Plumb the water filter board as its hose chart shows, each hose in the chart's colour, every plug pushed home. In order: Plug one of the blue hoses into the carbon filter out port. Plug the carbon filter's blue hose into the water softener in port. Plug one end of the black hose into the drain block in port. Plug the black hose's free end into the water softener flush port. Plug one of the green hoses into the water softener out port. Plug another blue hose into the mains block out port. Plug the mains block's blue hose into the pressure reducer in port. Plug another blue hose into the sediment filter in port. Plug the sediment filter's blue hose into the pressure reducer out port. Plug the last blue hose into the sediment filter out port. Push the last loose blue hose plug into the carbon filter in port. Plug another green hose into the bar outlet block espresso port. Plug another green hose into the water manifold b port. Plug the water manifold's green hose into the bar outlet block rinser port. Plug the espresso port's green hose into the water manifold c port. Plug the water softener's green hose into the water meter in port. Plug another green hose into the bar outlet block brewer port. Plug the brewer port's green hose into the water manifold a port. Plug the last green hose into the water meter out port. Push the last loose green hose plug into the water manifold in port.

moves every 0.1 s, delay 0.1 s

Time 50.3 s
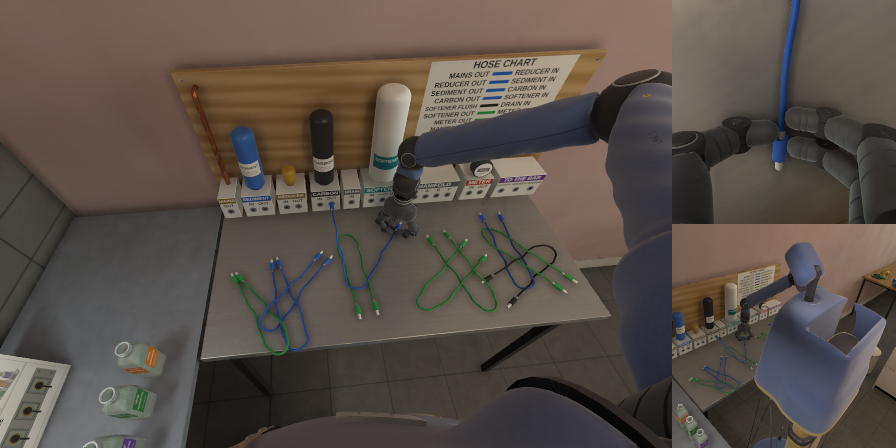C551 R551720416503600505415500552007t500483659i515509660m485514660e620568363 E491551

Ri500495500
Rt500503499i500499499m500498499
Rt500507497i500497497m500495498
Rt500511495i500494496m500492497
R499498499t500511495i500493496m500492497
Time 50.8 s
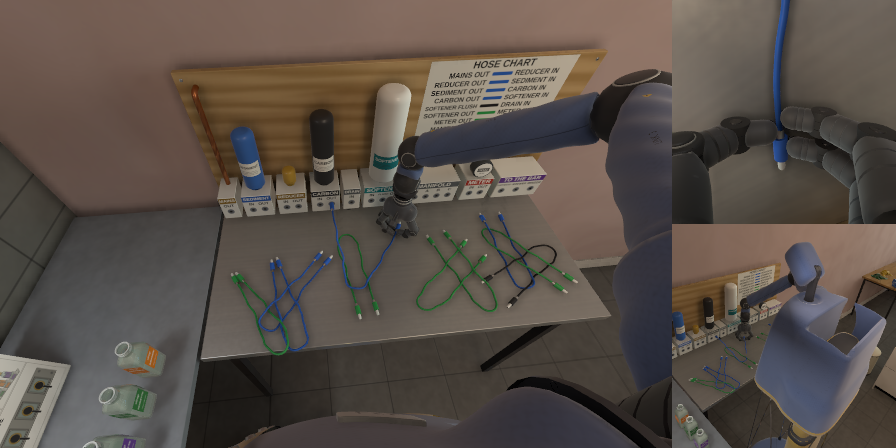C551 R551720416503600505415500552005t500483659i515506660m485513660e620568363 E491551

R499494499i500492496m500492496
R499489499
R499482499t500508496m500493497
R499478499t500505497i500495498m500495498e504488499
R500483499t500504498i500496498m500496498e500491501
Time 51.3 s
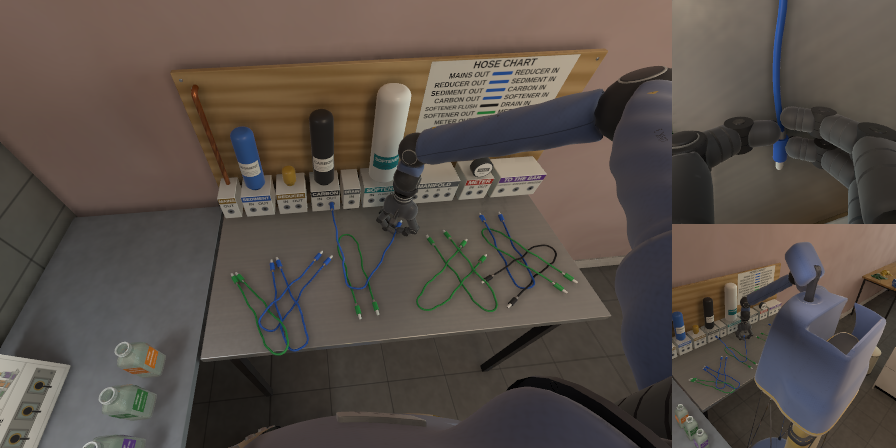C551 R551716416503600505415499552002t500485658i515506660m485512660e622566362 E491551

Rt500505498
hold
hold
hold
hold
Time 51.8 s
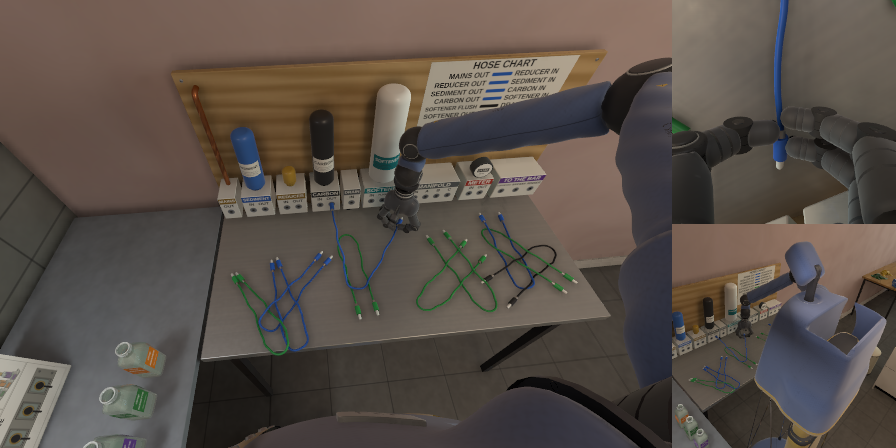C551 R551713416503600505415500552003t500485659i515506661m485513660e622563363 E491551

R499487498t500508496i500494496m500494497
R499474498t500510494i500492495m500492496
R496459498500497500500
R491452495499492499500e501473501
R480459493500483497500t500510494i500491495m500491496e490474507
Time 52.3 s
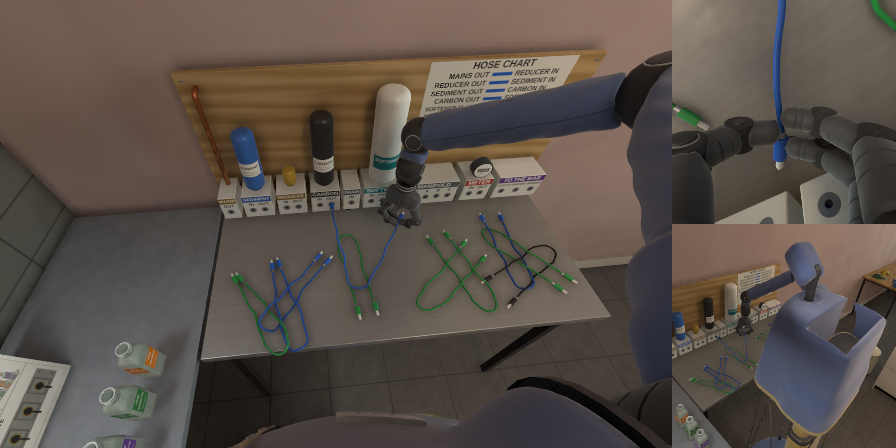C551 R550703415502600505414499551002t500485659i515506660m485513660e625558361 E491551

R469475490500474496500t500512493i500489494m500489495e479482513
R464491489500470496500t500514492i500488493m500488494e472492516
R465500492500470496500t500512493i500490494m500489495e470497516
R471507500501475497500t500514491i500488493m500488494e470500515
R478512507501482498500t500516490i500487492m500486493
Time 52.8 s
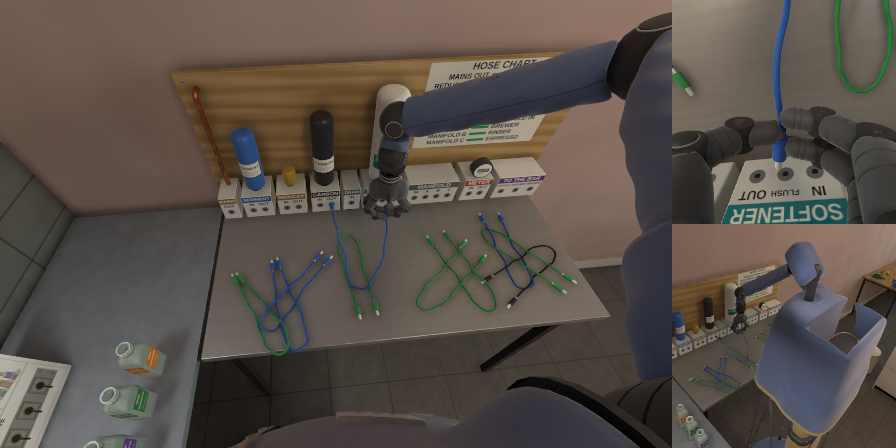C551 R536692412505600508400505508001t500486659i515505660m485512660e615550368 E491551

R487513513501490499500t500518488i500485490m500485491
R494511516t500520486i500484489m500483490
R498507510500499500500t500518488i500485490m500485491
Rt500515491i500488493m500487494
Rt500512493i500490494m500490495
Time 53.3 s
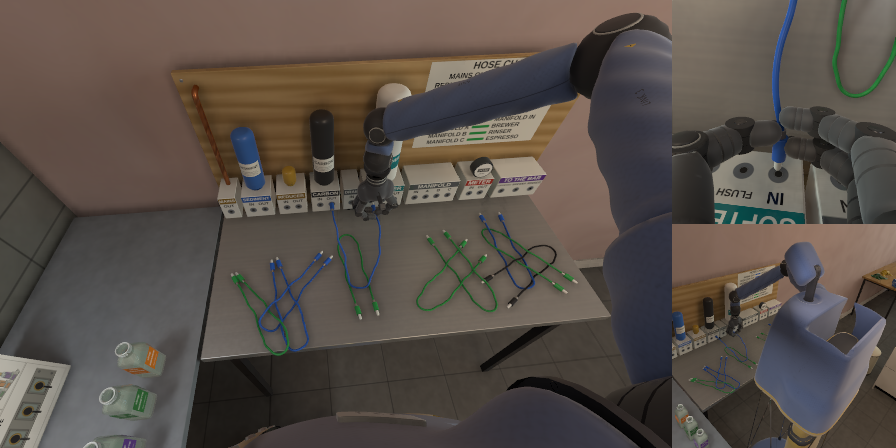C551 R530698418506599509401507490000t500486659i515505660m485511660e605552372 E491551

Rt500510494i500492495m500492496
R499498499500500499500
R499498501499499496500
R499497502498498493500
R498497501499498494500t500511494i500491495m500490496
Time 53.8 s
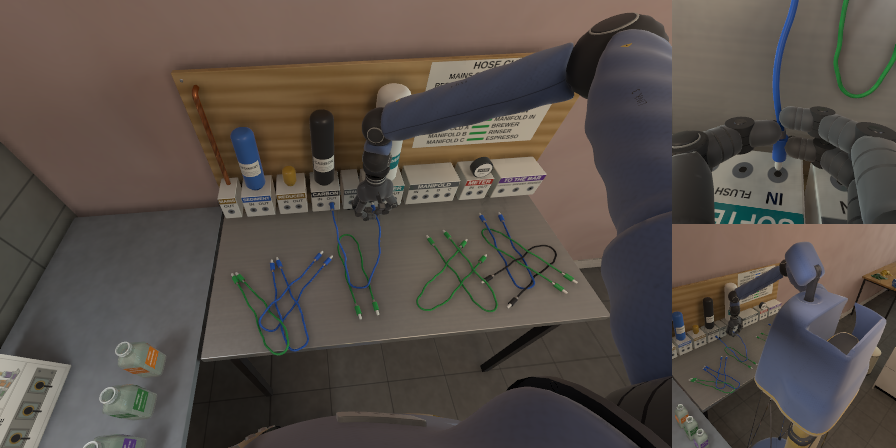C551 R530698419508599509401509489000t500486659i515505661m485512660e603551373 E491551

R499498501t500510494m500491496
R500499501500500499500
R500498501
R499498502
R498498504
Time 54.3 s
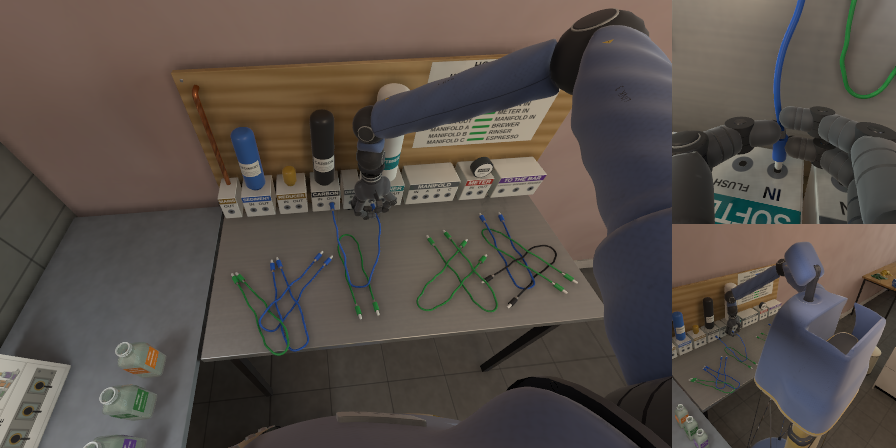C551 R530698420513599508402514488000t500486659i515505661m485512660e598551375 E491551

R498499505
R498499505
Rt500511493m500490495
Rt500513492i500489493m500489494
R499498501t500515490i500488492m500487493
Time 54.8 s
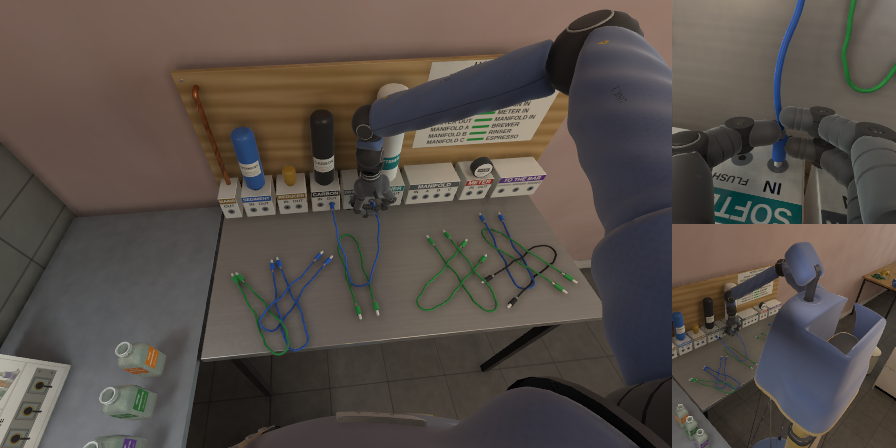C551 R530698422513599507402514488000t500486659i515505661m485512660e597551375 E491551

Rt500517489i500486491m500486492
Rt500520487i500484490m500483491
R498497503t500520486i500483489m500483490
R498497505t500520486
R498497506m500483490
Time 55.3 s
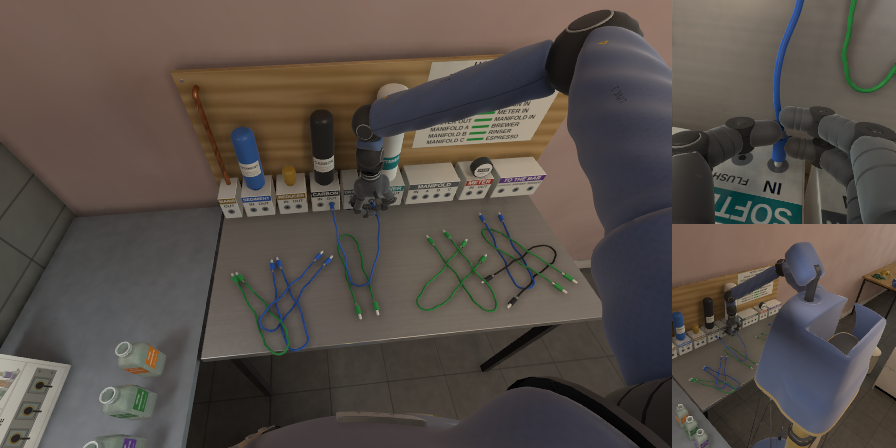C551 R529698423513599508402514488000t500486659i515505661m485511660e597551375 E491551

R498497506
R498496508
R498497509
R497497511
R497497510
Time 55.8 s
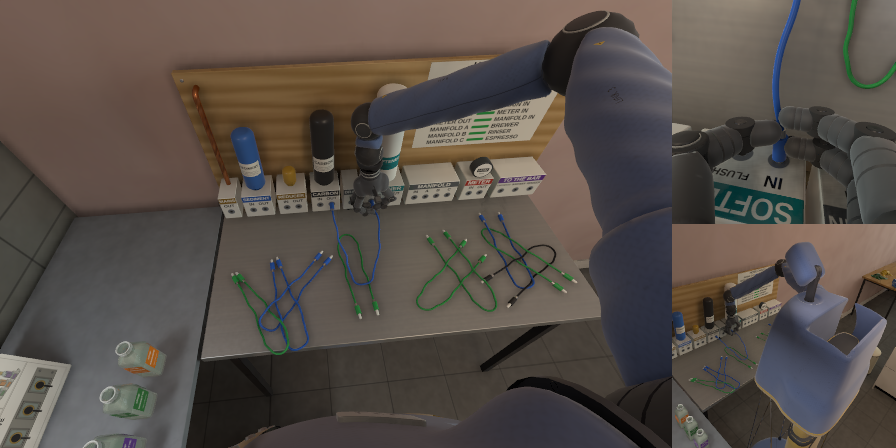C551 R529698425513599507402514488000t500486659i515505661m485511660e596552376 E491551

hold
hold
R498497503
R499497498e501497500
R499497497
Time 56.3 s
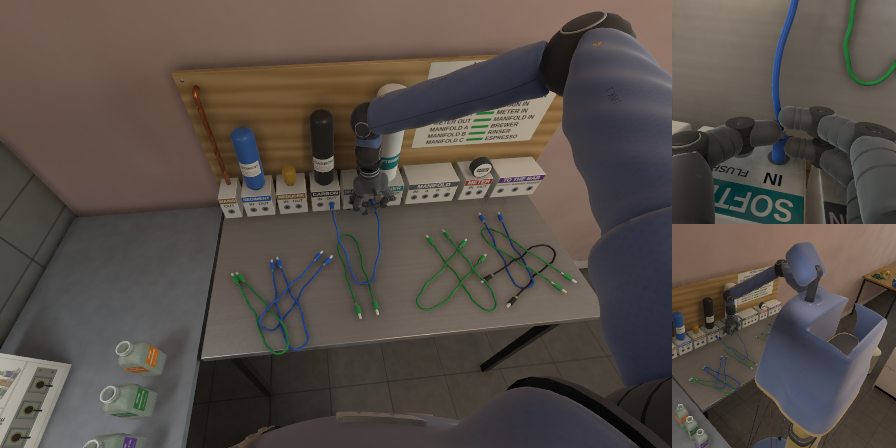C551 R529698426513599507402514488000t500486659i515505661m485511660e595552377 E491551

hold
hold
Rt500518487i500486490m500485491
Rt500508493i500498495m500494495
Rt500496499i500511499m500505499
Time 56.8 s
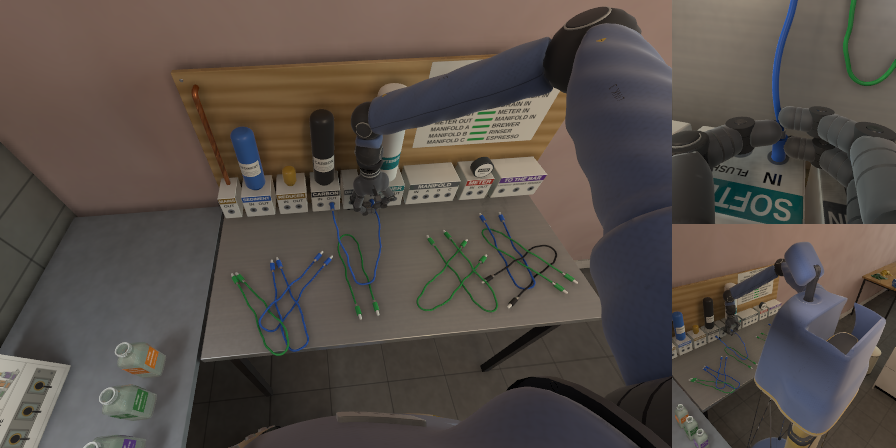C551 R529698424513599508402514488000t500486659i515505660m485511660e596551375 E491551

Rt500492501i500515500m500509500
Rt500492501i500514500m500509501
Rt500494500i500508500
Rt500498499i500503500m500502500
Ri500499500
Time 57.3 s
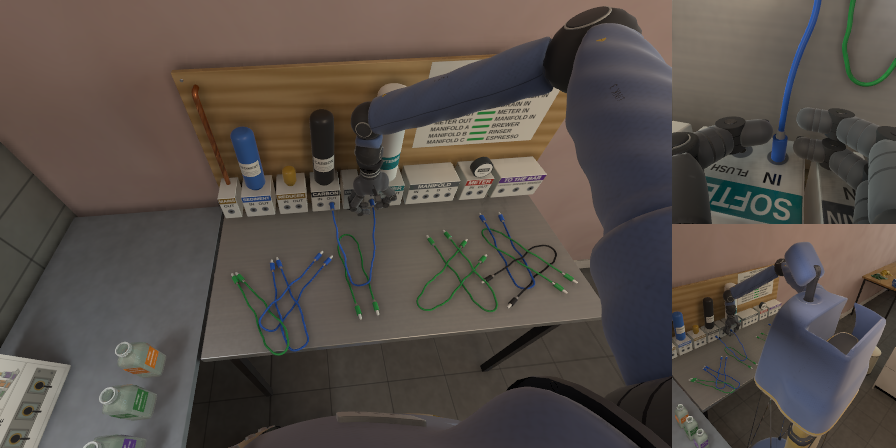C551 R529697424513599508402514488021t500478659i515521660m485520660e596550375 E491551

R499492497t500498500i500502500m500503500
R498481492
R504476486500496500500m500502500
R516479480500489501500
R532489476499480501500e541485483
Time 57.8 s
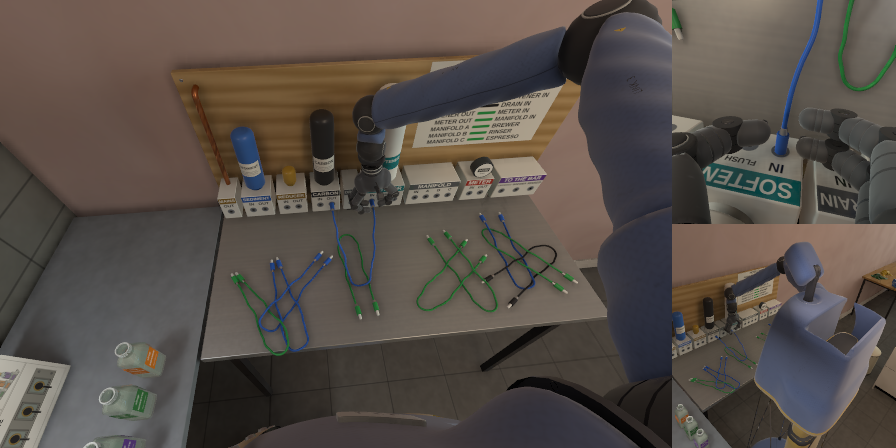C551 R531691420513599508402514483025t500476658i515523660m485523660e600547374 E491551

R547499473499472501500e552488476
R555506470499467502500e561496469
R558508469498465502500e563498464
R558508469498465502500e561498460
R556507470498466502500e557500458
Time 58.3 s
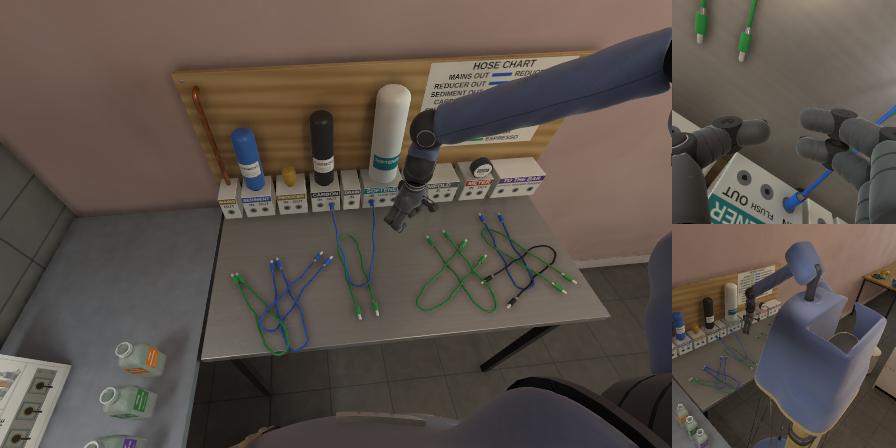C551 R557693405504599511426510433025t500476658i515523660m485523660e627541360 E491551

R556506470498466501500e552499457
R556507470498465501500e547500457
R556507470497465500500e543501457
R557507470497466500500e539502457
R556508470498466500500e534503459
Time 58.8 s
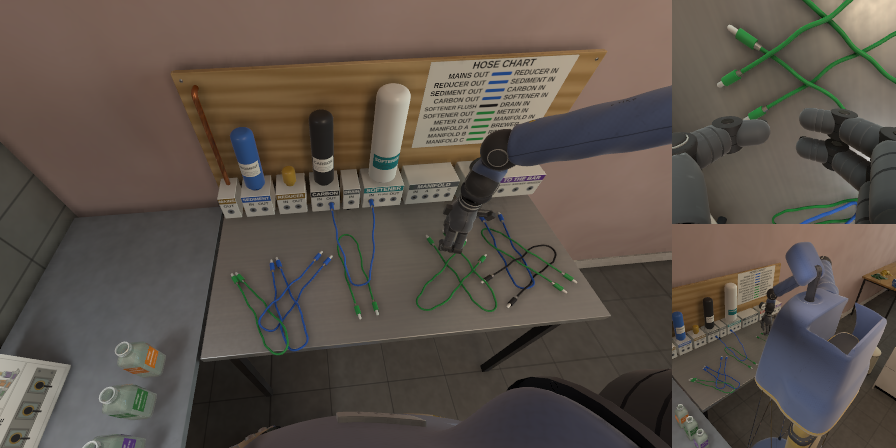C551 R587696389496600506482506402025t500476658i515523660m485523660e655539336 E491551

R553506472498467500500e534511456
R551507473498468499500e534523453
R552509471498468498500e533533450
R547511475498472498500
R532516482498481499500
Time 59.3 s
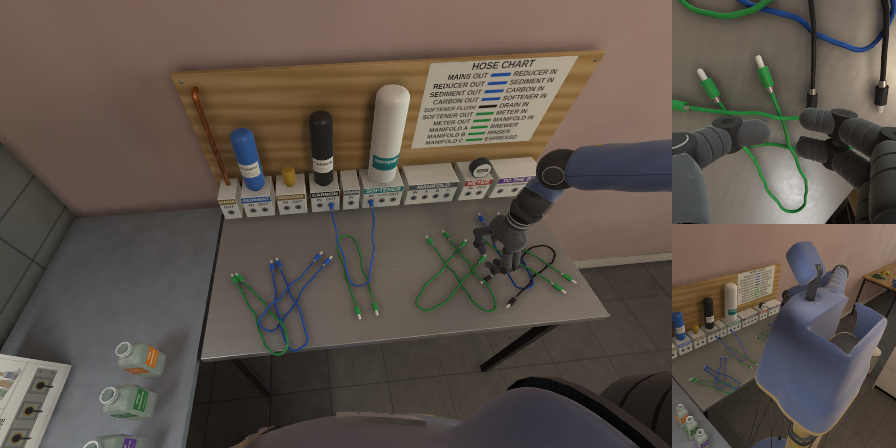C551 R618703372495600499545501411025t500476658i515523660m485523660e675550306 E491551

R514514492499489499500
R504508497
R500501499
hold
Re505515489
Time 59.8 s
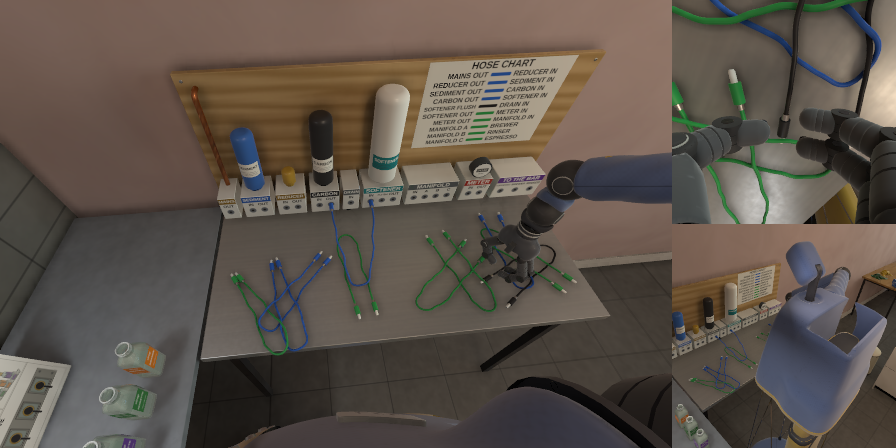C551 R623708370496600497554500416025t500476658i515523660m485523660e676551305 E491551

hold
hold
R496509498500502500500e498508503
R494519496500504500500e497515505
R495521495500504500500e497518504
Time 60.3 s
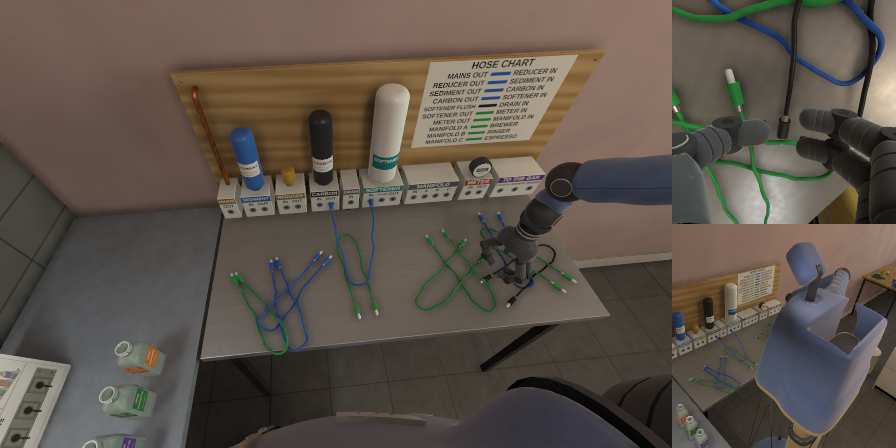C551 R622710370495600497552500415025t500476658i515523660m485523660e675552306 E491551

R496518497501503500500e498516502
R498515497e498513502
R498511498t500505500i500496500m500496500e498512502
R499505499t500506500i500495500m500495500e499510500
R499502500m500495500e500507499
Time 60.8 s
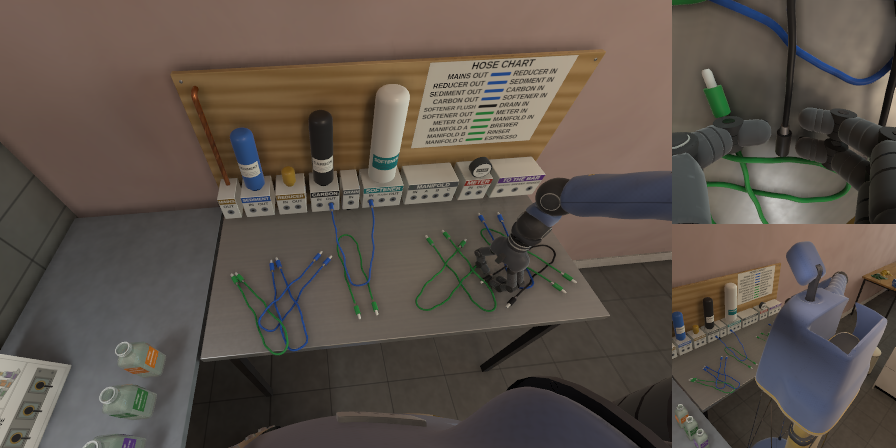C551 R620720369495600498549500413021t500478658i515521660m485521660e674560307 E491551

Rt500503500i500495500m500495500e499504501
Rt500502500i500495500m500495500
Rt500503500i500495500m500495500
Rt500498500i500495500m500501500
Ri500496501m500501500
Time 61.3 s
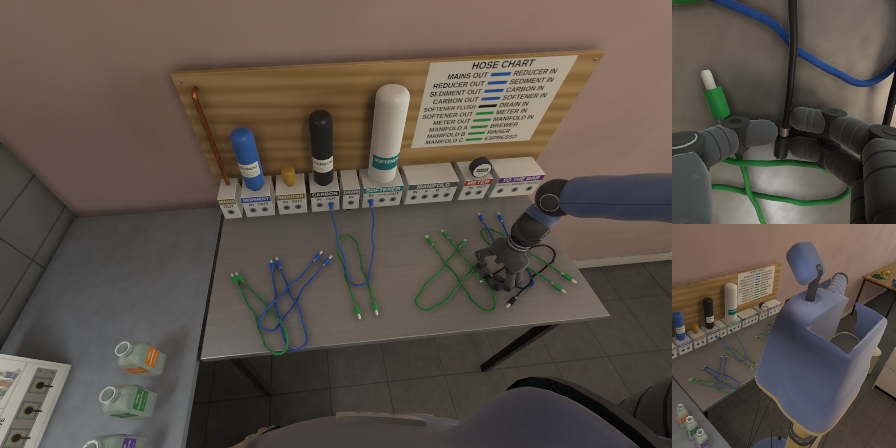C551 R621720369495600498549500413010t500482659i515514660m485515661e674561307 E491551

Ri500495500
Ri500495500
Ri500495500
Ri500495500
Ri500495500
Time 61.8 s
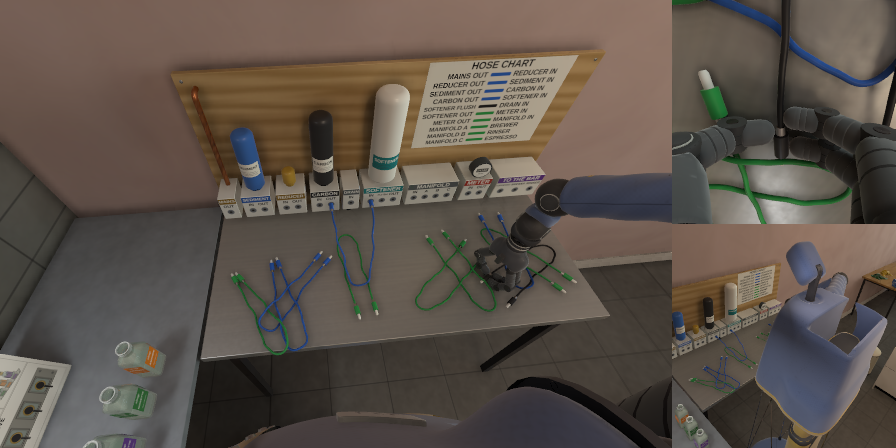C551 R621720369495600498549500413011t500479659i515508660m485516660e674561307 E491551

Ri500495500
Rt500506498i500498498m500496498
Rt500510496i500496497m500493497
R500498499t500512495i500494496m500491496e501506497
R504496501t500508496i500495497m500494497
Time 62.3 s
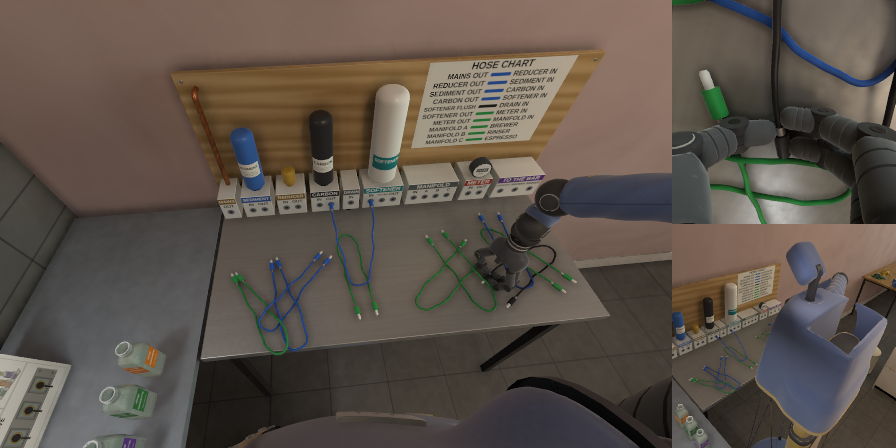C551 R621720369495600498549500413007t500482658i515506660m485516660e674561307 E491551

R508495504t500506497i500496498m500494498
R510492506t500507497i500495498
R511490506m500493497
R509484504
R505480502t500508496i500494497m500492497
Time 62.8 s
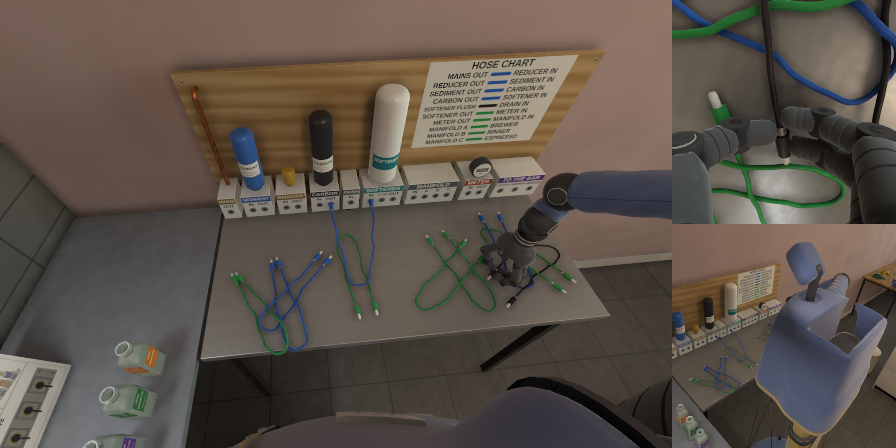C551 R626717372495600498549501413006t500482659i515506660m485516661e676561304 E491551

R501485501
hold
R499498499
hold
R499496499t500509495i500493496m500491496
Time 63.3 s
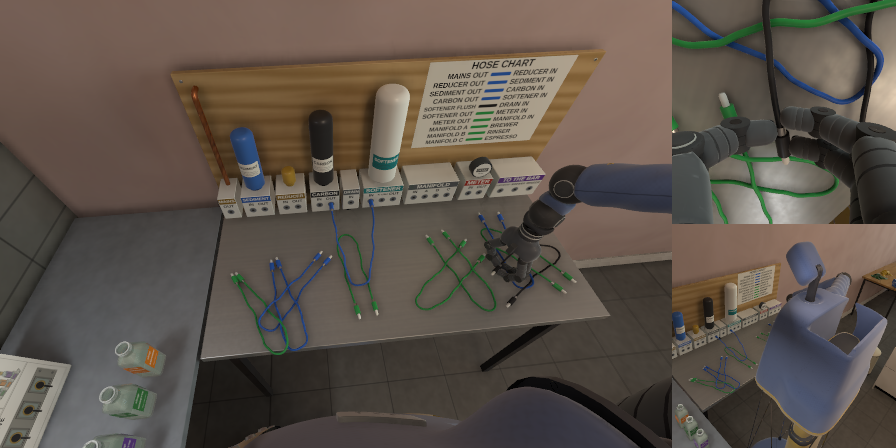C551 R627713372495600498549501413006t500482659i515506660m485516661e677560302 E491551

R500486500500501500500t500514493i500490494m500487494
R501473501500503500500t500515491i500489493m500486493
R503456506500506499500i500489493
R505444511500510499500t500516491i500488493m500485492e506487488
R508438516500514499500t500517490i500487492m500484492e505486490
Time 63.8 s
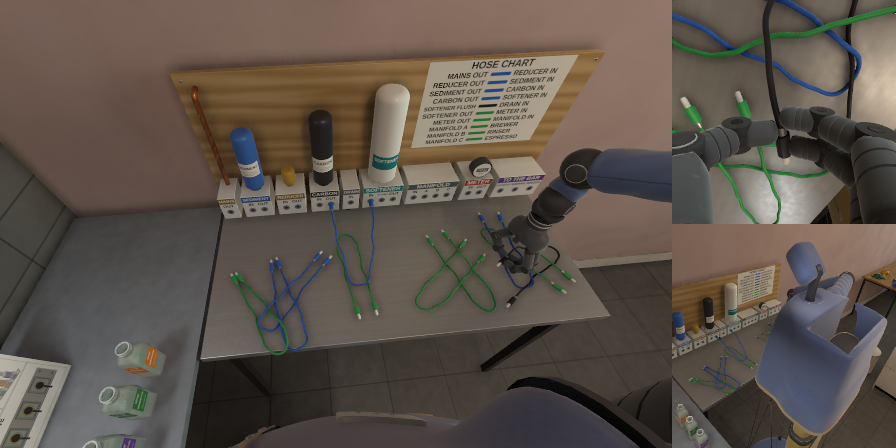C551 R628699375496600499543501410004t500483658i515505660m485515661e679557297 E491551

R509437520499517499500t500519488i500485491m500482490e503486494
R510436521499518499500t500520487i500484490
R510436521499518499500
R510437521500518499500m500481489
R510437521500518500500
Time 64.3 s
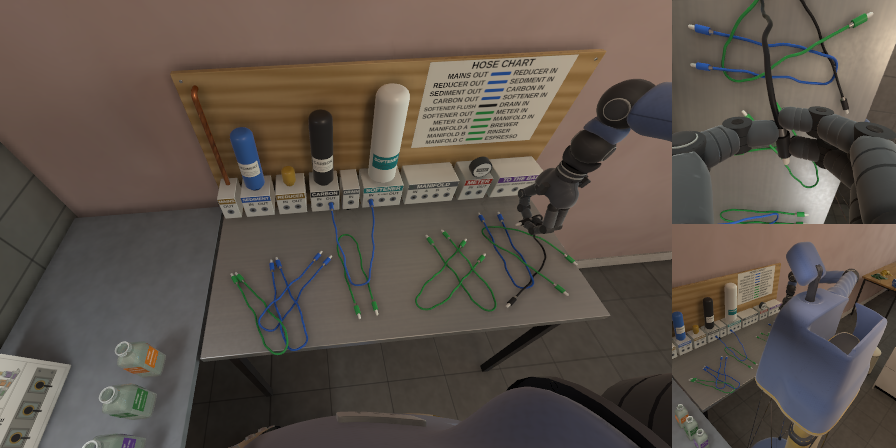C551 R634662387496600501509501400003t500484658i515504660m485515661e681549292 E491551

R510436520502518504500
R510436520505518508500
R512437518507517510500
R511437518506517511500
R511437519505517511500
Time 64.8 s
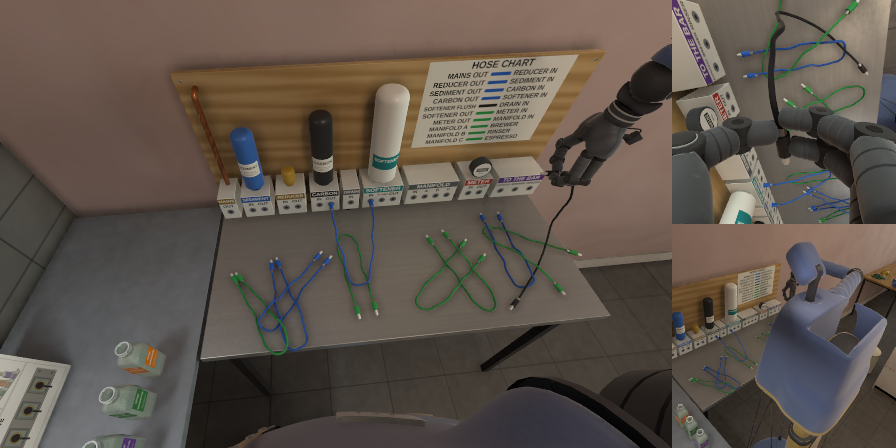C551 R640632397485598511479508402003t500484658i515504660m485515661e684547286 E491551

R509438520505517512500e501493493
R507446517504516511500e500493495
R504454513502514510500e500494498
R500457510501514510500e499493499
R488454508499520512500
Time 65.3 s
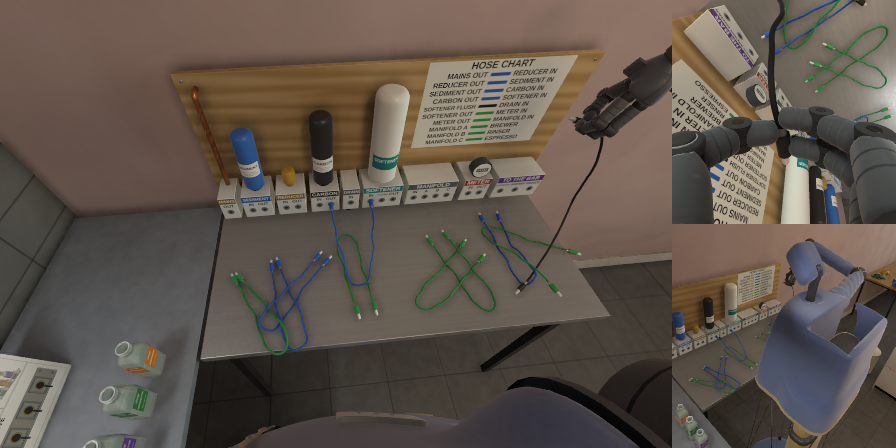C551 R644604407471593524450506414003t500484658i515504660m485515661e684544282 E491551

R474454504497526514500
R456473494493527512500
R444494485490525509500
R439511480490522505500
R441520477490518502500
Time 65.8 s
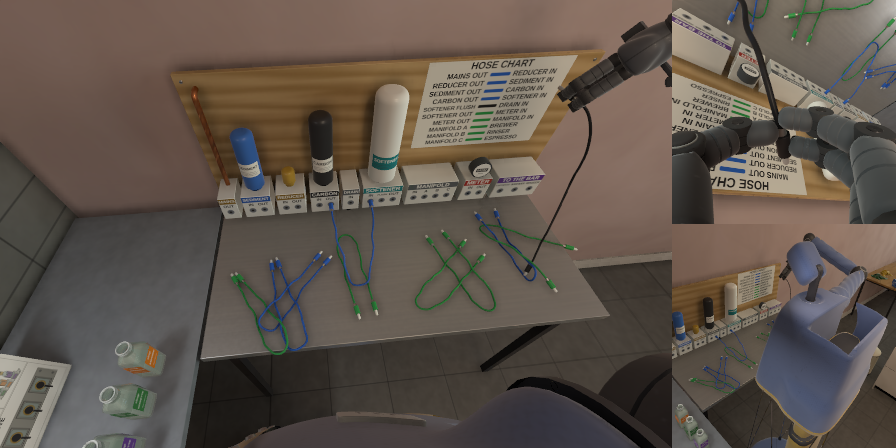C551 R624591406465589530417486446003t500484658i515504660m485515661e684542282 E491551

R442525476490516500500
R442526476489516499500e492490521
R442527478489515497500e487484531
R443528481489515495500
R443532484489514494500e477482548
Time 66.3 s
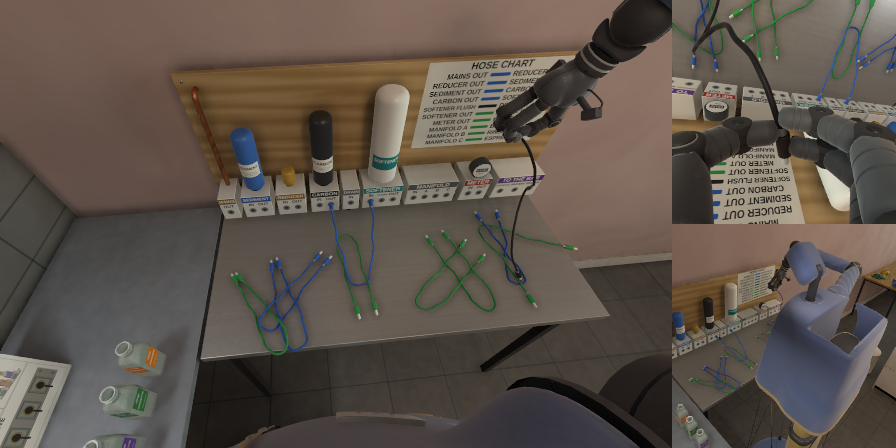C551 R593605395476595521404481477003t500484658i515504660m485515661e681537292 E491551

R443534487491512495500e472475549
R446537491493510495500e468476550
R449539495494509494500e464485554
R451543500495507495500e459495556
R452544504497506495500e458503554
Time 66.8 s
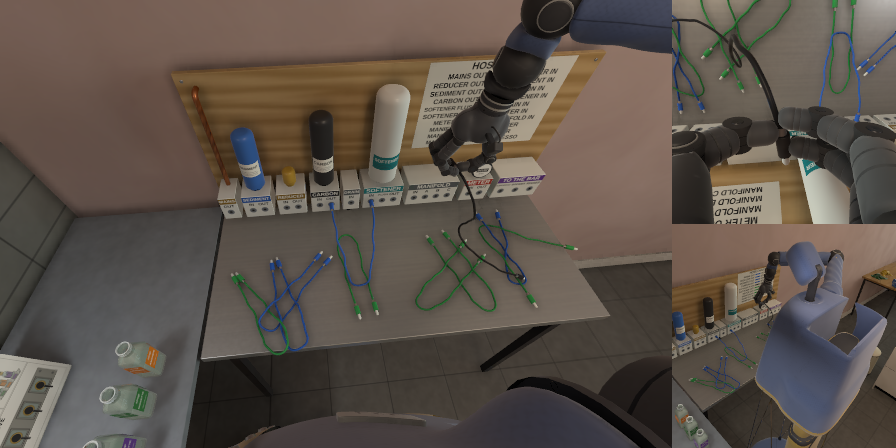C551 R565626390491599510400491500003t500484658i515504660m485515661e664526322 E491551

R455546508499504496500e455509551
R457548511500502496500e456513547
R460548513e457518541
R460549514501500498500e458523538
R461549515503499499500e463526532
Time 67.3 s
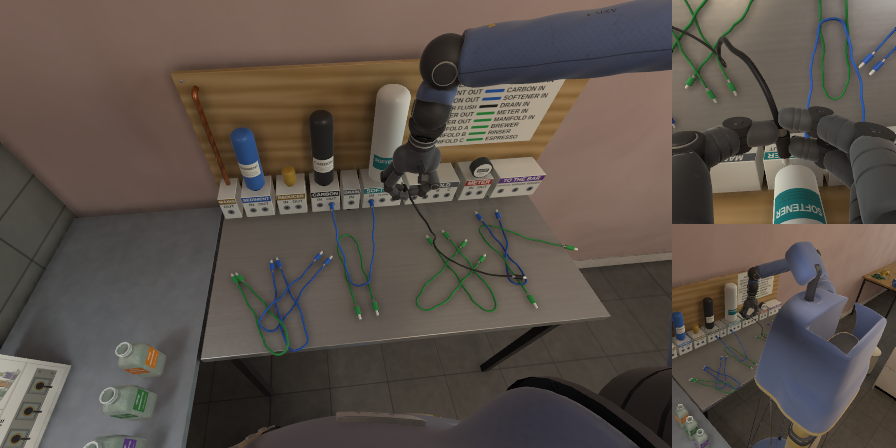C551 R542653396499600508400499505003t500484658i515504660m485515661e639529350 E491551

R461549515504499501500e466530527
R462548515504500501500e466532524
R462548515504500501500e463533523
R462548515504500501500e464534520
R465545517504500501500
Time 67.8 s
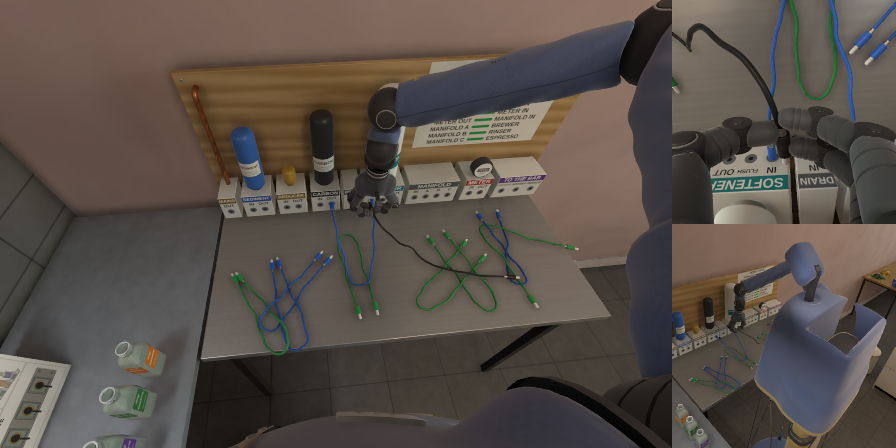C551 R522680405500599512400499505003t500484658i515504660m485515661e616544367 E491551

R474538519504500501500e478535510
R484528520e486529505
R493519521
R497513521
R500508512
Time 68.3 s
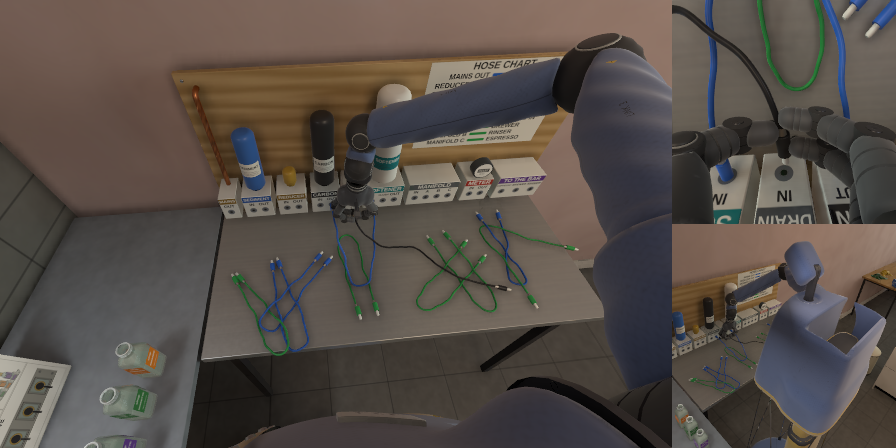C551 R512698415499599516400498505003t500484658i515504660m485515661e602559373 E491551

Rt500519488i500486491m500482490
R499497500t500517490i500488492m500484492
Rt500514492i500490494m500486493
hold
hold
R500498502500502501500
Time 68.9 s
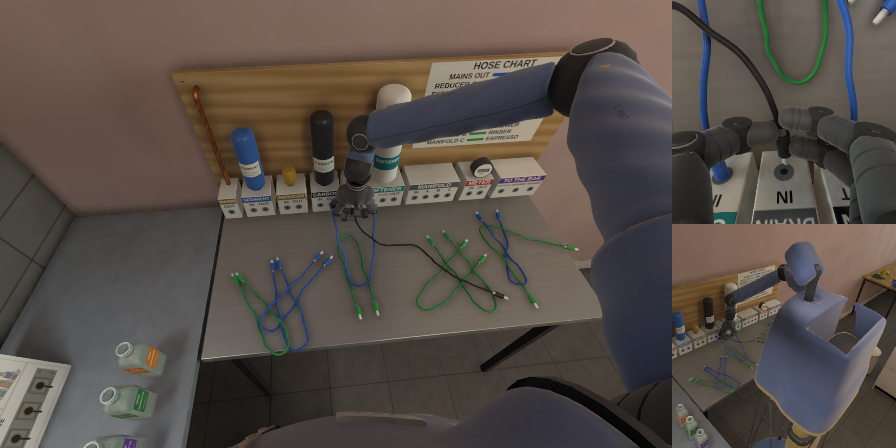C551 R512699418499599516400498505003t500484658i515504660m485515661e602560373 E491551

R500497505500503501500
R500497505
R500498503500501500500
R499499503
R499499503
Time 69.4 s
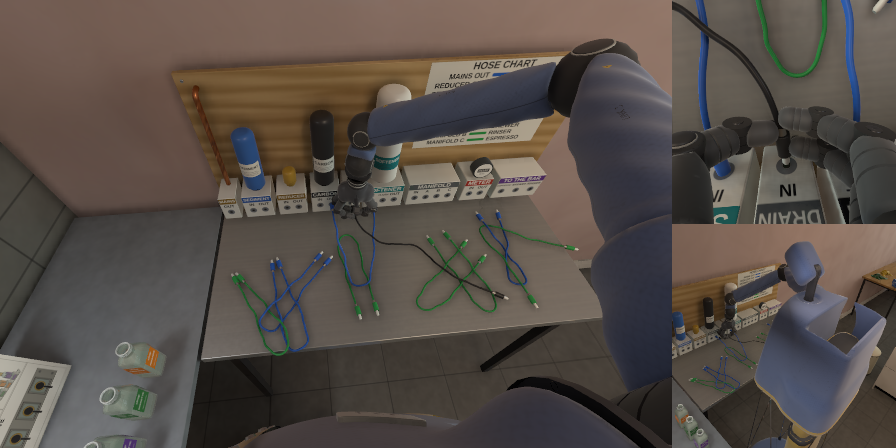C551 R512699420498599516400497508003t500484658i515504660m485515661e602561373 E491551

R498498504
R498498505
hold
Rt500516491i500488493m500485492
R499498501t500517489i500487491m500483491
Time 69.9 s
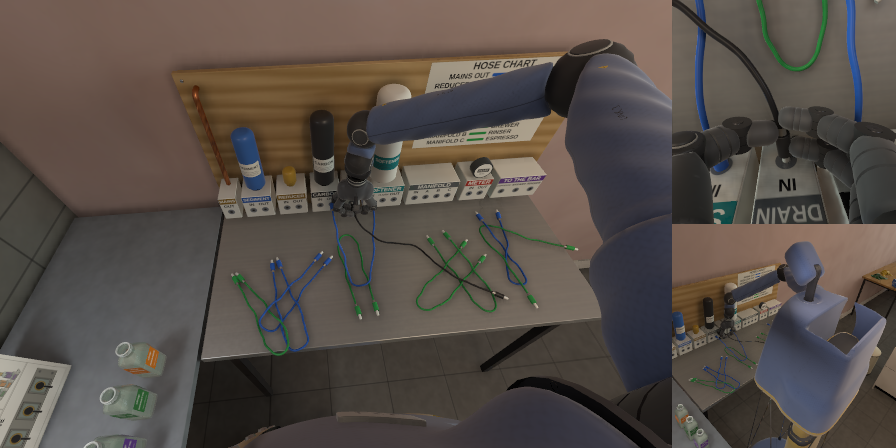C551 R512699422498599516400497508003t500484658i515504660m485515661e601561373 E491551

Rt500519488i500486490m500482490
Rt500520487i500485489m500481489
R498499503i500485490
R498499506
R498498507
R498498506
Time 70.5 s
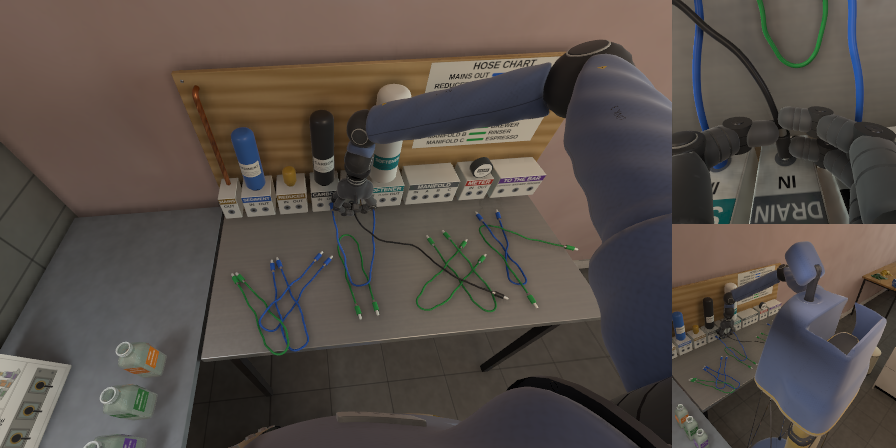C551 R512699424498599516400497508003t500484658i515503660m485515661e600561374 E491551

R497498508
R497498510
R497498511
R498498511
R498498511
